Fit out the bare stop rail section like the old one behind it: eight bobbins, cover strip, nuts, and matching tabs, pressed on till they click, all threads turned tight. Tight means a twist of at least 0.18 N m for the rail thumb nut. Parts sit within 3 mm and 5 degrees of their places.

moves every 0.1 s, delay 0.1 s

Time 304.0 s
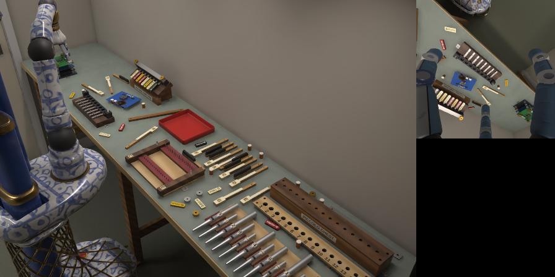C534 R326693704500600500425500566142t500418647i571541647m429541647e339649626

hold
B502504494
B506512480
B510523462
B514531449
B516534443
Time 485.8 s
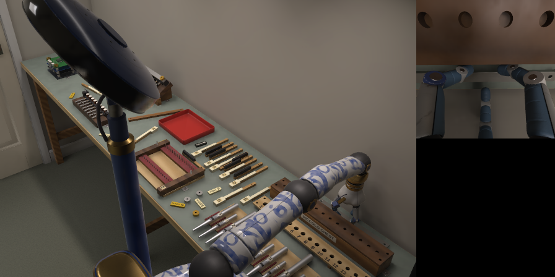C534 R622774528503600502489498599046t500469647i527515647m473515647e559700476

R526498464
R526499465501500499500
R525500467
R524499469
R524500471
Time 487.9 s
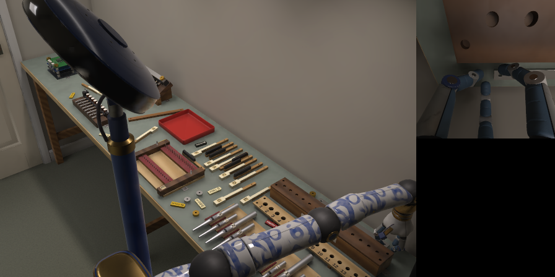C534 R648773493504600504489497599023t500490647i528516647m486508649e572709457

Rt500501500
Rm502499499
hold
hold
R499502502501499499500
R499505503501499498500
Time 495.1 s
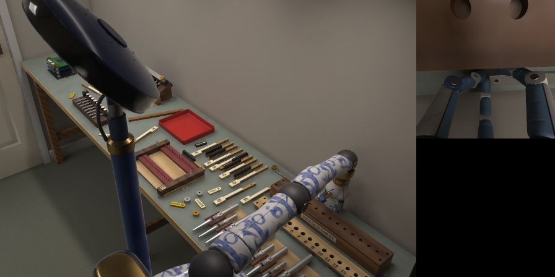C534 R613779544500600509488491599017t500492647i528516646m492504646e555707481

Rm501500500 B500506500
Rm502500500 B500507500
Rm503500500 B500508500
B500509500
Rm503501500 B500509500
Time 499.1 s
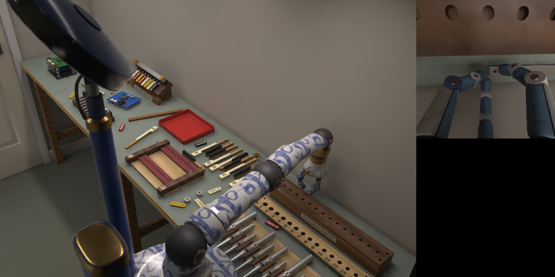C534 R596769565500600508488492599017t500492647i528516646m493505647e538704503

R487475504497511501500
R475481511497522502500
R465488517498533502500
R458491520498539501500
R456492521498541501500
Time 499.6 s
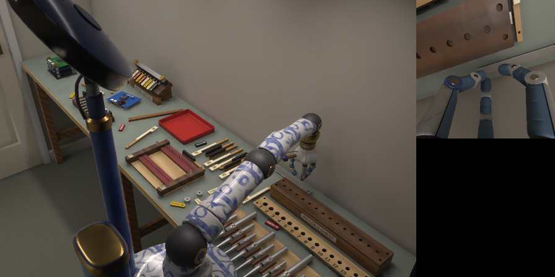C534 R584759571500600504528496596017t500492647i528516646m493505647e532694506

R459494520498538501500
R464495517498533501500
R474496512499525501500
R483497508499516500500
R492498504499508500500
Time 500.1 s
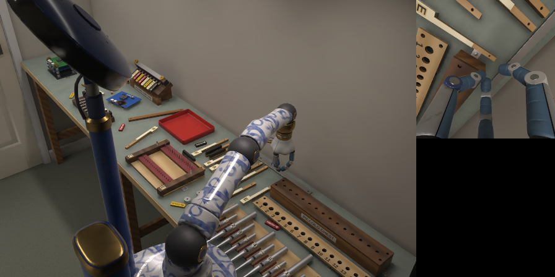C534 R565756580500600500578500563017t500492647i528516646m493505647e521687512

hold
hold
R501500499
Rm499500500
Rt500490504i506504502m491505503
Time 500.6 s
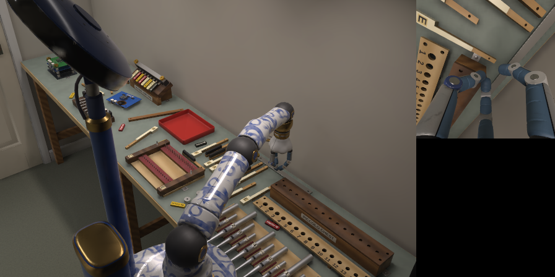C534 R564756581500600500580500560017t500492647i528516646m493505647e520687513

Rt500466508i520512505m470517507
Rt500443504i534520502m449529503
Rt500439496i536521498m446531497
Rt500457492i526515495m460522492
Rm479512493
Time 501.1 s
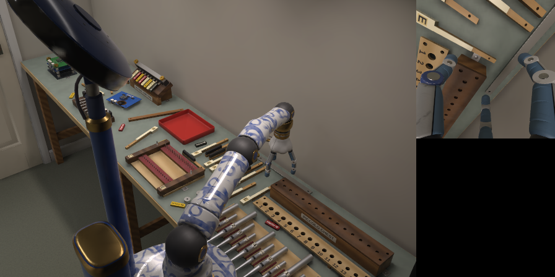C534 R564756581500600500580500560123t500431651i563536649m443533652e520687513

Ri505503498
Rm497502499
hold
R500500501t500506500i497498500m503498500
R500500505t500514500i492495500m508495500
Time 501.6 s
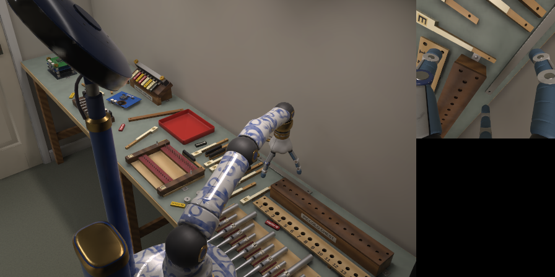C534 R564756581500600500580500560142t500418646i571541646m429541647e520687513

R500500508i490494500m510494500
R500500506t500509500i490494500m510494500
Rt500506500i490494500m510495500
Ri490494500m510495500
Rt500504500i490494500m510494500
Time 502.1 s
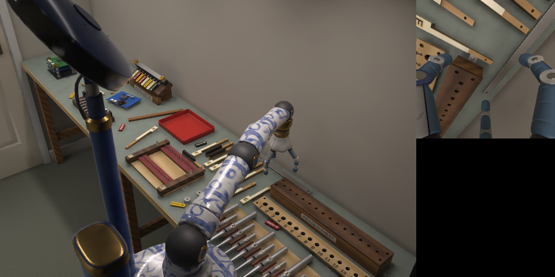C534 R564756583500600500580500560115t500434647i556532647m444533647e520694515

Rt500505500i490494500m510494500
Rt500507500i490494500m510494500
Rt500508500i490494500m510494500
R501500499t500509500i490494497m510494497 B500501500
R501500498t500509500i490494492m510494493 B500502500
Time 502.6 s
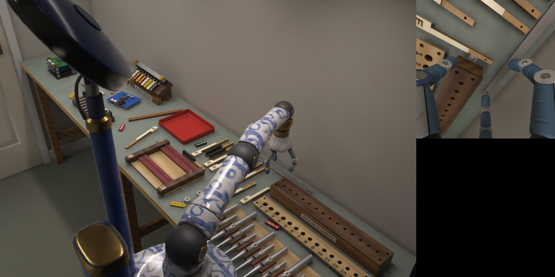C534 R564756583500600500580500560086t500444647i542524647m458524647e520694515

R502499497t500508500i490494489m510494489 B500504500
R502499496t500508500i491495489m509495489 B500505500
R502500496t500511494i496498494m504498494 B500505500
R503500495t500512490i497499496m503498496 B501505500
R504499494t500512487 B501506500
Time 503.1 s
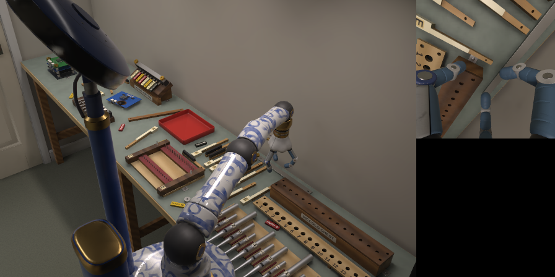C534 R564756583500600500580500560055t500459644i528516634m471517634e519691515

R504500494t500509494i496498497m504497497 B500508500
R504500493t500510500i488493494m512493494 B500509500
R505499492t500498502i501500500m500501500 B500509500
R506500491t500499497 B501510500
R506499491m494504503 B501511500
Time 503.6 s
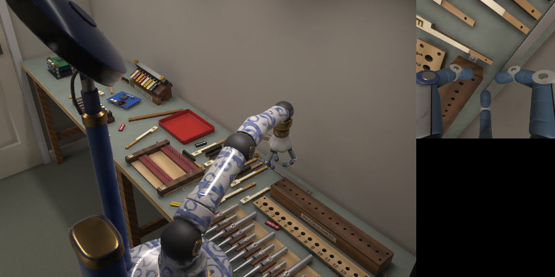C534 R564756583500600500580500560039t500469637i522513630m478513631e518686517

R506499491 B501511500
R506500490 B500512500
R508499489m499500500 B500513500
R507500489 B501513500
R507500488 B501513500
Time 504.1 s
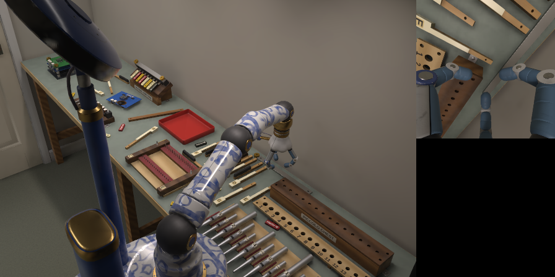C534 R564756583500600500580500560047t500469633i527516632m473516633e516681519

R508499488 B501514500
R508499488 B501515500
R509500487 B501516500
R509500487 B501516500
R508499487 B501516500
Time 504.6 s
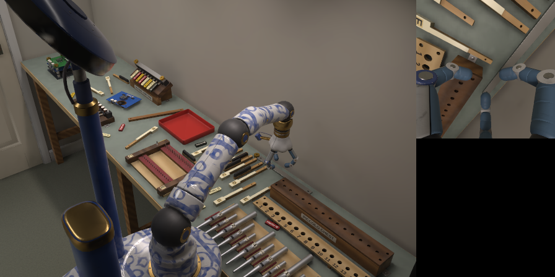C534 R564756583500600500580500560047t500469633i527516632m473516633e513677522

R509499486 B500516500
R509500486 B500516500
R509500486 B501517500
R510500486 B501518500
R509500487 B501517500
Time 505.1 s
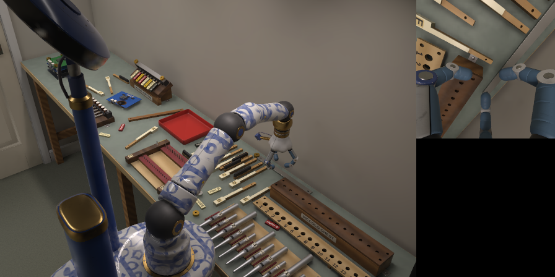C534 R564756583500600500580500560047t500469633i527516632m473516633e510673526

R509499485 B501517500
R510499485 B501517500
R509500487 B501517500
R509500486 B501517500
R509500486 B501516500
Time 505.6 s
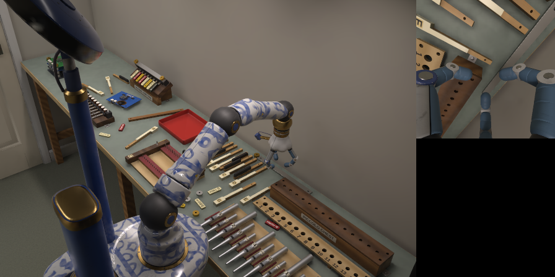C534 R564756584500600500580500560047t500469633i527516632m473516633e507671530

R509500486 B501516500
R509499486 B501517500
R509499487 B501516500
R509500488 B501516500
R509500487 B500515500
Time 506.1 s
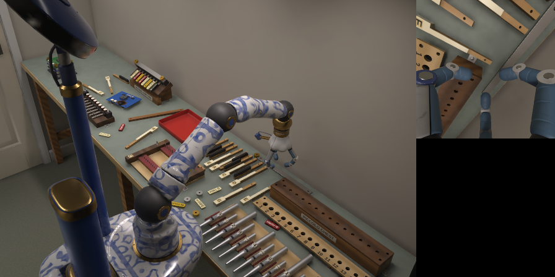C534 R564756584500600500580500560047t500469633i527516632m473516633e504669534

R508499488 B500515500
R507499488 B501515500
R508500488 B501514500
R507501489 B501513500
R507500489 B501512500
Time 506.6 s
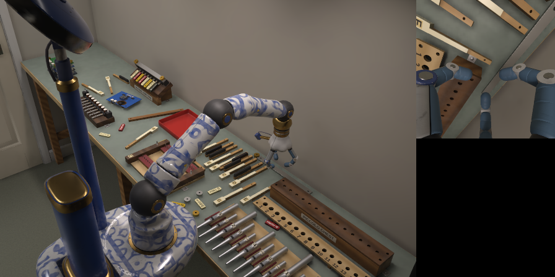C534 R564756584500600500580500560047t500469633i527516632m473516633e502668538

R507499490 B501512500
R507500491 B500512500
R505500492 B500511500
R505499491 B500510500
R505499492 B501509500
